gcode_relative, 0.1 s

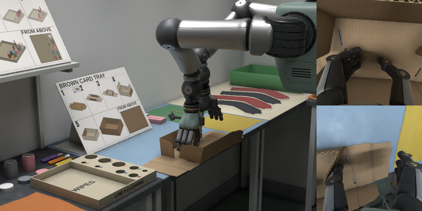R 500 -160 59, -2 -27 -96, -7 -96 27, 126, tips 0 -75 145, 23 74 146, 0 74 147, -23 74 147. L 470 44 22, 0 3 -100, -8 -100 -3, 40, tips 0 29 145, 23 -28 147, 0 -28 146, -23 -28 147. Base. Camera -358 1613 646, 51 -82 -25, -85 -52 -1

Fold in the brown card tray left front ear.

T1 G91 G1 X2.5 Y3.9 Z0.0
T2 G91 G1 X0.0 Y0.0 Z0.0 A0.0 B0.0 C0.0 S48.2
